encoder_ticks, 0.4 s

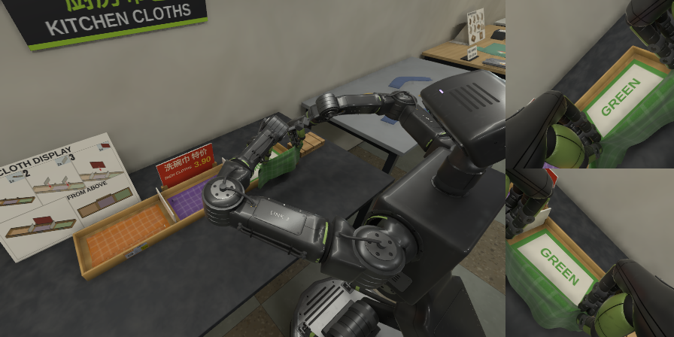R joints 93 33 -84 102 -117 78 -120, 538 -78 169, -1 0 -100, 98 19 -1, 1, tips 15 29 124, 21 44 123, 5 46 125, -13 47 122, -28 49 109. L joints 97 34 -90 102 66 -73 60, 540 82 167, -1 0 -100, -98 20 1, 0, tips 15 -33 124, 20 -45 124, 4 -44 124, -13 -47 122, -28 -49 109. Torso joints 352. Base. Camera -18 543 764, 60 -44 -66, -61 -80 -2
3110,2428,1094,3209,722,2931,680,1,15,29,124,21,44,123,5,46,125,-13,47,122,-28,49,109,3156,2437,1029,3207,2798,1214,2729,0,15,-33,124,20,-45,124,4,-44,124,-13,-47,122,-28,-49,109,352,0,0,2048

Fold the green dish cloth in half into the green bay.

3078,2374,1082,3037,712,2849,581,0,16,38,121,20,41,123,4,44,124,-13,48,122,-27,49,109,3128,2372,1003,3034,2799,1295,2643,0,16,-40,121,20,-41,122,4,-44,124,-13,-47,122,-28,-49,109,351,0,0,2048
